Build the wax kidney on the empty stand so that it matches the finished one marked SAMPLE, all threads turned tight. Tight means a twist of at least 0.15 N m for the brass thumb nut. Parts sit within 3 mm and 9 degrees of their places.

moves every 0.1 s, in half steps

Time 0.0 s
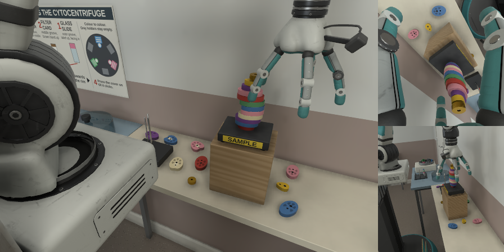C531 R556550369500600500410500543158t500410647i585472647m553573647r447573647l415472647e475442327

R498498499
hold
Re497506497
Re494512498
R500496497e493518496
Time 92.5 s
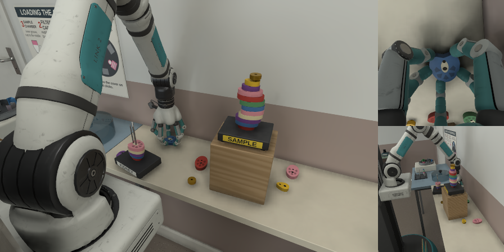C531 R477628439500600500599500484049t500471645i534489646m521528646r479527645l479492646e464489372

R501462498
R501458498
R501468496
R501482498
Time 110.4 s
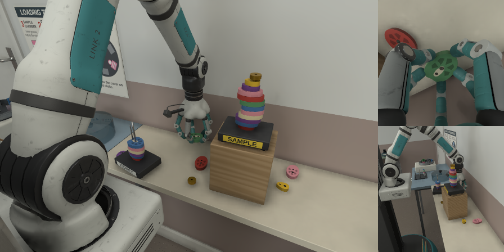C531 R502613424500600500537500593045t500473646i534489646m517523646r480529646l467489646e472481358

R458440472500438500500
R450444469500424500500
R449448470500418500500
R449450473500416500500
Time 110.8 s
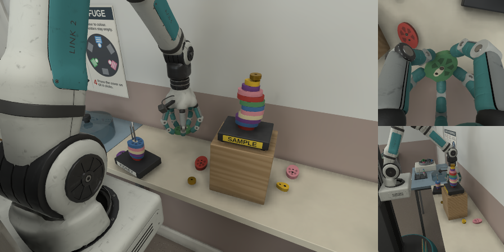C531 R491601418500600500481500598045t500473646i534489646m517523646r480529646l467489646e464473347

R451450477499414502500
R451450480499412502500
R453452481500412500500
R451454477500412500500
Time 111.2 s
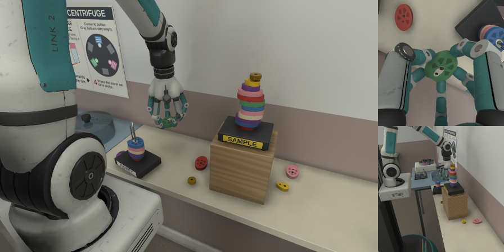C531 R480591414500600500425500566045t500473646i534489646m517523646r480529646l467489646e458469336

R450456479499414502500
R448458478497414500500
R448460478500412500500i483507494m490484492r510484493l515508494
R446462478500414500500
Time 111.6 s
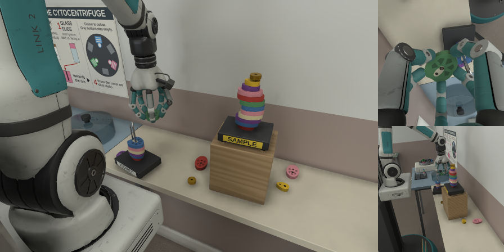C531 R469582410501600500400501507045t500473646i534489646m517523646r480529646l467489646e453467325

R446464478500418500500
R446468481499420502500
R452482483499430502500
R460498485500444500500
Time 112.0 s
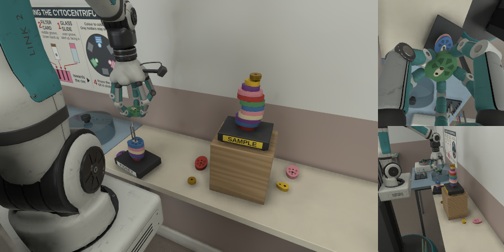C531 R457577406501600500412501453045t500473646i534489646m517523646r480529646l467489646e452467317

R472510490500462500500
R487518494499480502500
R495518496499492502500
hold
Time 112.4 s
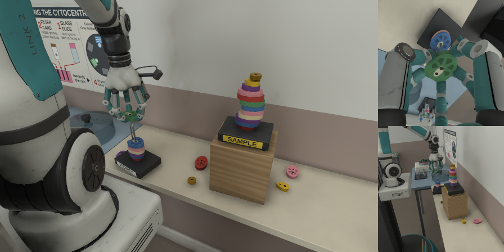C531 R454581405501600500419501441045t500473646i534489646m517523646r480529646l467489646e452467317

R501500498502500501500
hold
hold
R503506500
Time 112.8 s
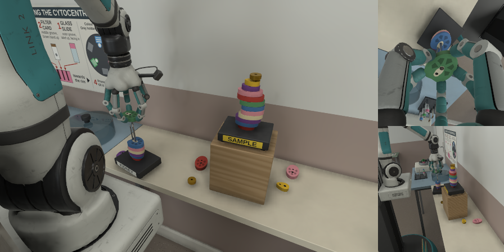C531 R454581405501600500419501441045t500473646i534489646m517523646r480529646l467489646e452467317

R503514500500502500500i484508493m490484491r509484493
R503516500
R501512498
R501510498
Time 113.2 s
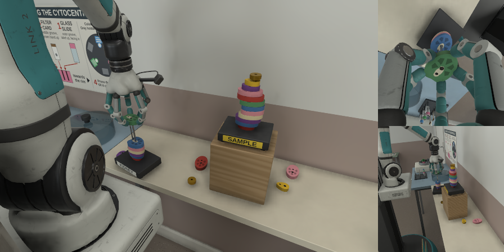C531 R454584405501600500419500442045t500473646i534490646m517523646r480529646l467489646e452467319

R501508498
R501512498
R501516498
R501518498
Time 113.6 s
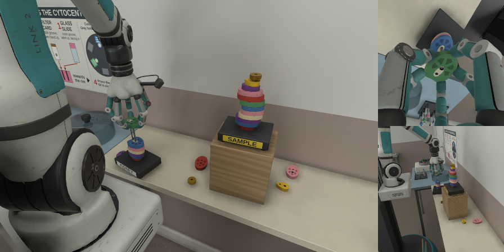C531 R454587406501600500419500442045t500473646i534490646m517523646r480529646l467489646e452467321

R501516498
hold
hold
R503500497
R503496497500498500500
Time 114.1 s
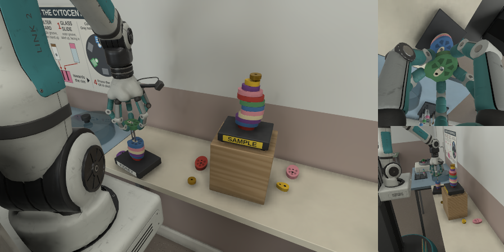C531 R454588405501600500419501442045t500473646i534490646m516523646r479529646l467489646e452467322

R504496498
R504498498
R503500500
hold
R500500500
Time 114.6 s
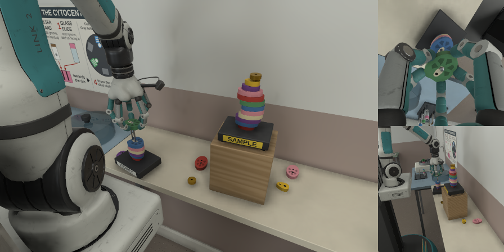C531 R455588406501600500419501441045t500473646i534490646m516523646r479529646l467489646e452467322

R498500499
R500500497
R501502496
R503502497
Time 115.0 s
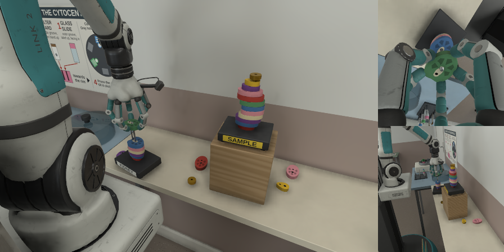C531 R454589405501600500419501441045t500473646i534490646m516523646r479529646l467489646e452467322

R504502498
R503502500
hold
hold
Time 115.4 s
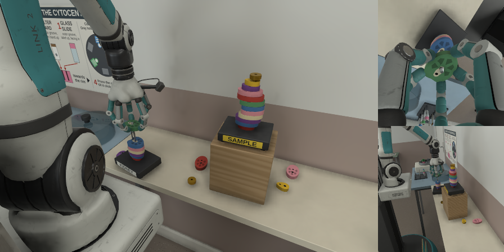C531 R454589406501600500419501441045t500473646i534490646m516523646r479529646l467489646e452467323

Rm491483492r510484493l515509494
R501500498
R501514498
R500532497503500500500
R500546497
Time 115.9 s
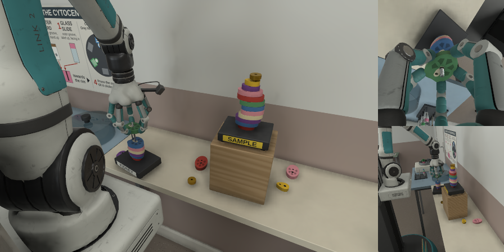C531 R454592406501600500419501441045t500473646i534490646m517523646r480529646l467490646e452467325

R503552497
R503542497
R501526498
R501512498
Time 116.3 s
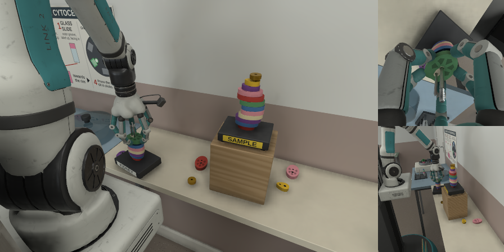C531 R454601406501600501419501441045t500473646i534490646m517523646r480529646l467490646e452468332

hold
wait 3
Rt500507497i489505496m494488494r507489495l510506496
Rt500502499i497501499m498497499r502497499l503501499
Rt500499500i501500500m500501500r499500500l499500500
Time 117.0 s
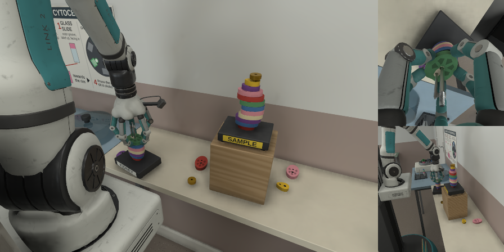C531 R454602406501600501419501441047t500472646i535489646m517524647r479530646l466489646e452468332

hold
Rt500499500m501500500r499500500l499500500
R501496498i501500500m501500500r500501500l499500500
R501480498t500496500i503499500m502503500r498503500l497499500
R501458498t500490500i508497500m507508499r495506500l493498500
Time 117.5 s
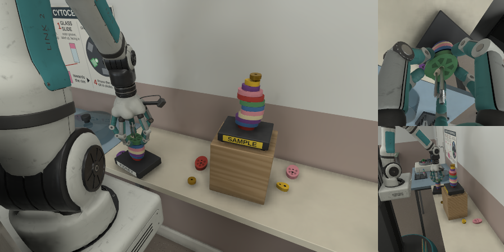C531 R454601406501600501419501441051t500470646i537489646m518526647r478532646l464489646e452468331

R500428497t500487500i510496500m508510499r494508500l490497500
R503408497t500489500m506508500r495506500
R506410500499504502500i503499500r498503500l496499500
R514426502499512502500r499500500l500499500
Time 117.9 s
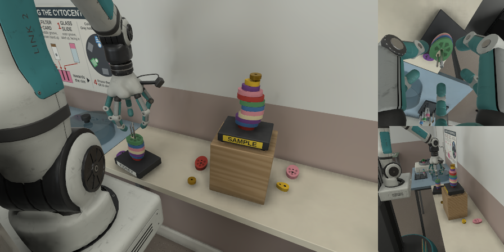C531 R455584405501600501419501442074t500456646i546485646m526535646r472539646l455486646e452467319

R529452506500530500500i498500500r501498500l502500500
R546476507500548500500i497501500
R565502507499562502500i497501500r502498500l502501500
R577522507499572502500
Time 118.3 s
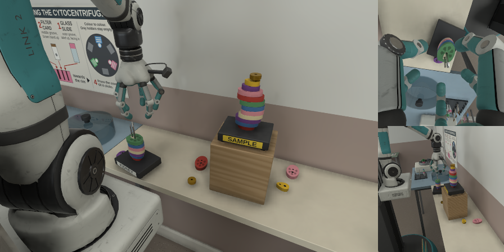C531 R464578407500600501404500471073t500456646i543486646m526536647r473537646l457486646e452467318

R580542501498574499500
R578554497498572499500
R575562495500570500500
R573564494501570498500
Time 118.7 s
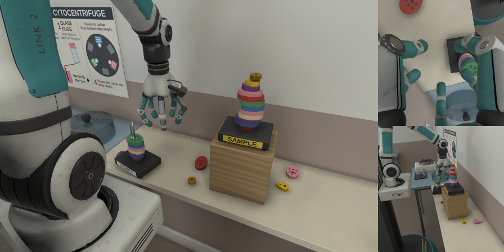C531 R481589407500600500403500525073t500456646i543486646m526536647r474536646l457486646e456468328

R573564494501568498500
R573564494501568498500
R573564494501566498500
R570562491501560498500
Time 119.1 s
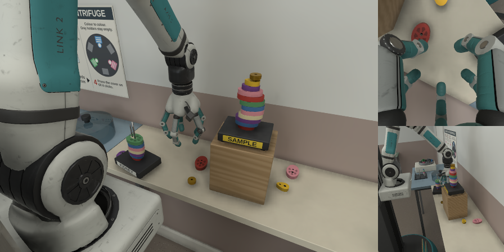C531 R496603406500600500428500570073t500456646i542486646m526536647r474536646l457486646e464471340

R556558492500546500500
R539554494500530500500
R521544497501516498500
R508530496
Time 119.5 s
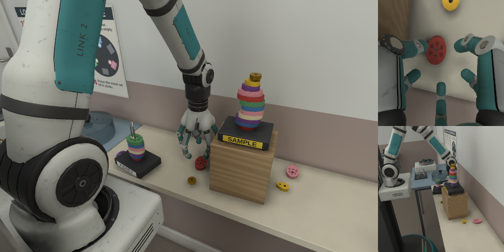C531 R506615406499600500448500586073t500456646i542486646m526536647r474536646l457486646e472476348

R501514496
hold
R500498497500500500500
hold
R500500500
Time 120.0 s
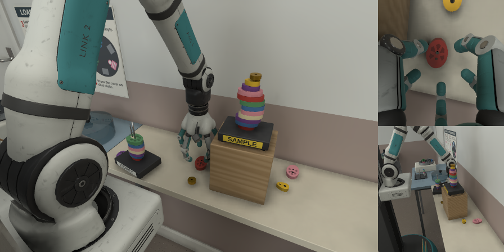C531 R506617405500600500449500586073t500456646i542486646m526536647r474536646l457486646e472476349

R500512500
R500524497
R500536497
R500540497
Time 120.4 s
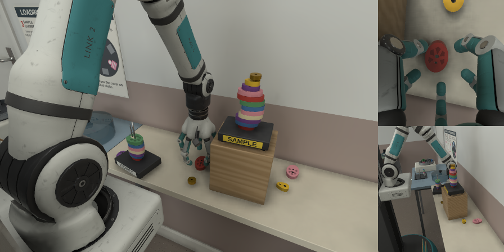C531 R506622405500600500448500586073t500456646i542486646m526536647r474536646l457486646e474478353

R500534497
R500520497
R500508497
R500502497
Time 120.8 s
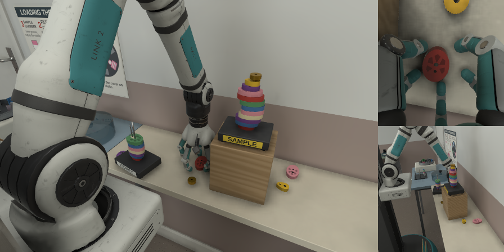C531 R506628405500600500448500586073t500456646i542486646m526536647r474536646l457486646e476481356

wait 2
Rt500503500i497501500m498497500r502497500l503501500
Rt500505500i496501500m497496500r502496500l504501500
Ri496501500m497496500r503496500l504501500
Rt500505500i496501500m497496500r503496500l504501500
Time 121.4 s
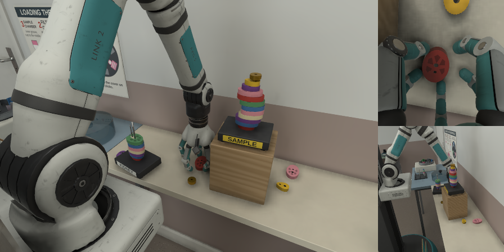C531 R506628405500600500448500586065t500460646i539487646m524532647r476533646l461487646e476481356

Rt500505500i496501500m497496500r503496500l504501500
Rt500505500i496501500m497496500r503496500l504501500
Rt500505500i496501500m497496500r500499500l504501500
Rt500499500i496502500m497496500r499501500l504502500
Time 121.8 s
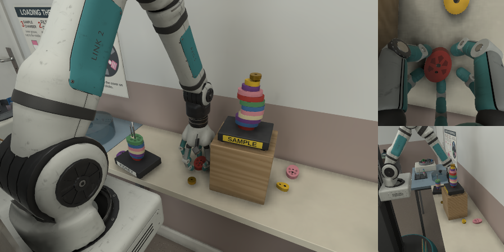C531 R506628405500600500448500586055t500465647i535488646m520528647r478530647l465488646e476481356

Ri496502500m497496500l504502500
Ri499500500m497496500l504502500
Ri501499500m497496500l499500500
Rm497496500l499499500
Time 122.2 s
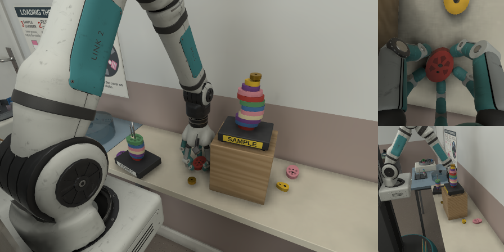C531 R506628405500600500448500586054t500463647i534489647m517524647r477531647l467490647e476481356

Rm497496500
Rm497496500
Rm497496500
Rm499499500r500499500l501500500
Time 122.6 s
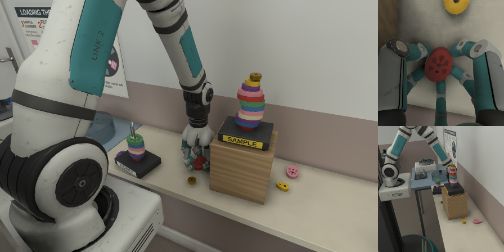C531 R506628405500600500448500586051t500463647i534489647m514520647r477531647l466489647e476481356

Rt500505498i493503497m496494496r505493497l508503497
Rt500511497i486505495m492489493r509488495l515505495
Rt500513495i482506493m489485490r511485493l519507492
Ri485504494r509487494
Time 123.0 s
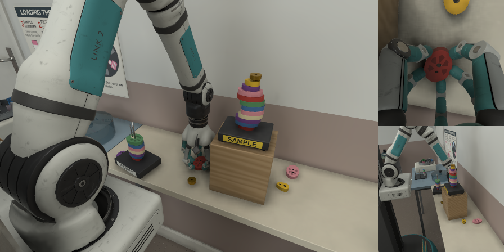C531 R506628405500600500448500586044t500466646i530491645m513517646r480528645l468489646e476481356

R501488498
R501470498
R500460497
R500462497
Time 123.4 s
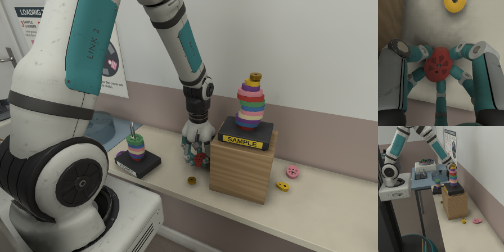C531 R506623405500600500448500586044t500466646i530491645m513517646r480528645l468489646e474478353

R501474498
hold
hold
hold
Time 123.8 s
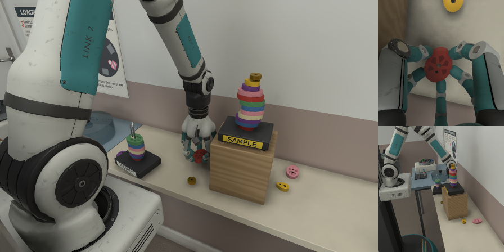C531 R506620405500600500448500586044t500466646i530491645m513517646r480528645l468489646e473477351

R496480499500498500500
R488462498500494500500
R470446498500482500500i485502495m489487491l518508493
R452436499500470500500
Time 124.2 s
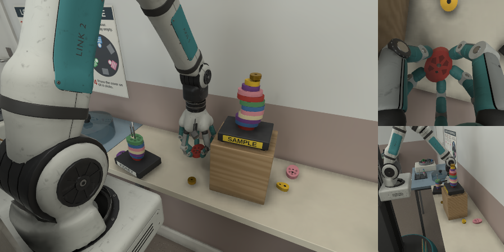C531 R503613405500600500443500582044t500466646i530491645m513517646r480528645l468489646e469474346

R433432499500456500500
R423434498500448500500
R420434499500444500500
R422434497500442500500i485502494m488487491r507487495l518508492
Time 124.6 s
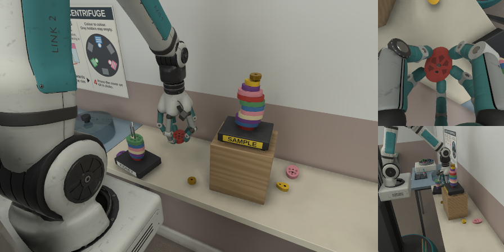C531 R487599406501600500417501556044t500466646i530491646m513517646r480528645l468489646e459469334

R422436497502442501500
R422438497500442503500
R420440499499442502500
R422444497500444500500
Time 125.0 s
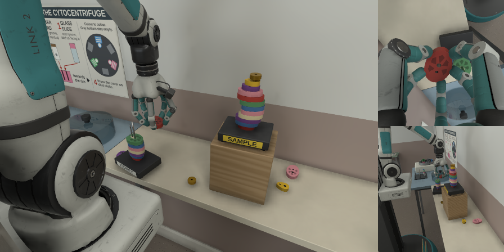C531 R470585405501600501401501516044t500466646i530491645m513518646r480528645l468489646e453467321

R429452498502450501500
R437462497500456503500
R450480497499464502500
R463498498499474502500
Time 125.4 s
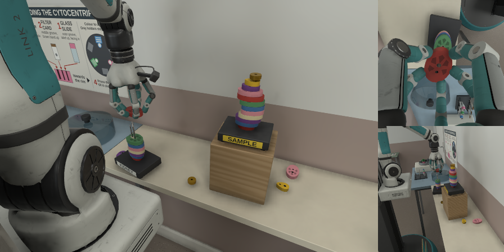C531 R455577405501600501402501482044t500466646i530491645m513518646r480528645l468489646e452467315

R478514498499484502500
R493520496
R500514497502498501500
hold
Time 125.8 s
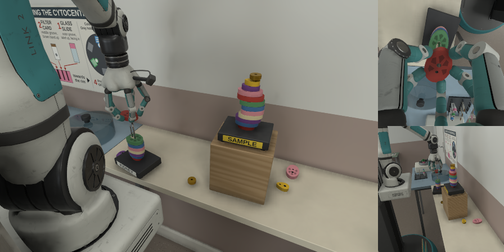C531 R452581405500600501403500475044t500466646i530491645m513518646r480528645l468489646e452467316

hold
R501506498
R503514500
R503514500
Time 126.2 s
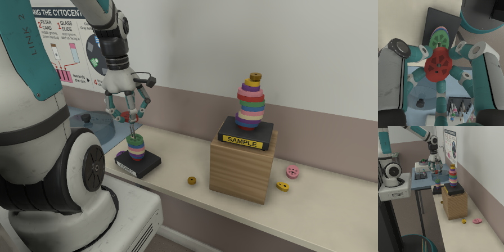C531 R452582405500600501403500475044t500466646i530491645m513518646r480528645l468489646e452467317

R503512500
R503510497i485501494m488488491r507486495
R503510497
R501512498
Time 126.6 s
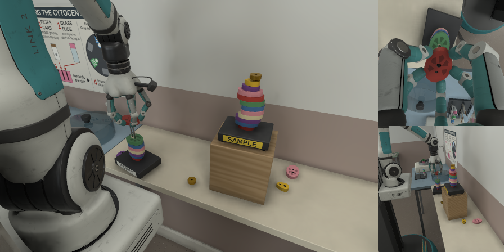C531 R453585405500600501403500475044t500466646i530491645m513518646r480528646l468489646e452467319

R501516498
R501516498
R501514498
R501508498i485500494r507486494l517509492
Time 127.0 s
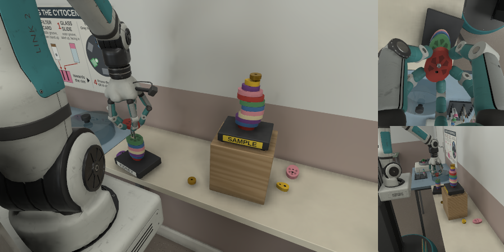C531 R453588405500600501403500475044t500466646i530491645m513518646r480528646l468489646e452467321

hold
hold
R500512497
R500526497502500501500
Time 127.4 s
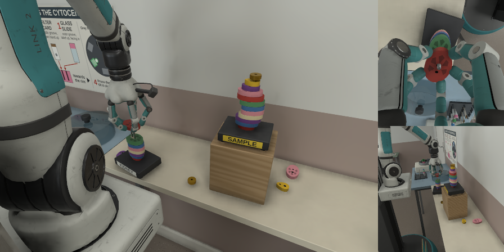C531 R453590405500600501403500475044t500466646i530491645m513518646r480528646l467489646e452467322

R501536498
R503540497
R501532498
R501520498
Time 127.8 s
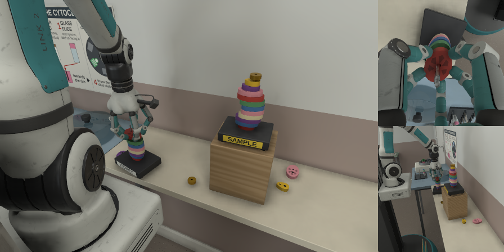C531 R452598405499600502403500475044t500466646i530491645m513518646r480528646l467489646e452468328

R501508498
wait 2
Rt500508497i488500496m492491494r505490496l514507494
Rt500503499i496500499m497497498r502496499l505503498
Rt500499500i501500500m500501500r500501500l499500500
hold
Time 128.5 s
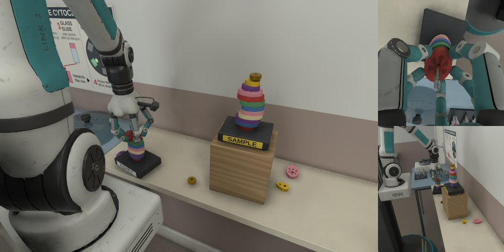C531 R452599405500600502403500475047t500464646i532491646m514519646r479529646l466489647e452468329

Rt500499500m500501500r499500500
R501496498i500499500r499500500l499500500
R501478498t500497500i502498500m501502500r498502500l497499500
R503454497t500494500i506497500m504506500r496505500l495499500
R503432497t500494500i506498500m507509500r497504500
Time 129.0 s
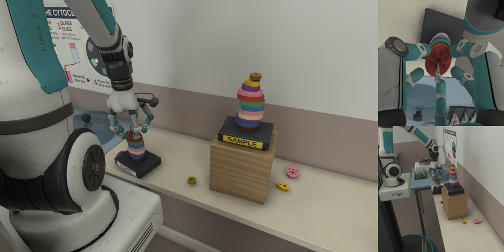C531 R453595405500600502403500475053t500461646i534489646m515521646r477531646l463488647e452467325

R501424498t500497501i505499501m508510501l498500500
R501436498t500500501m507509501r500500501
R501458498t500502500m504506500r501499500
R500480500
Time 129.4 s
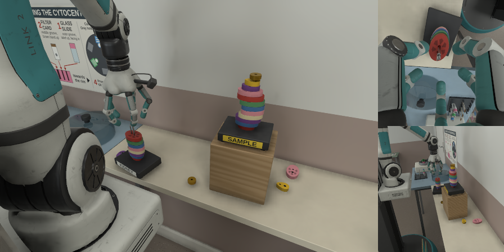C531 R453582405500600502403500475066t500458647i539488647m523532647r476534647l461488647e452467316

R501494498t500501500
hold
hold
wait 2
R517488496
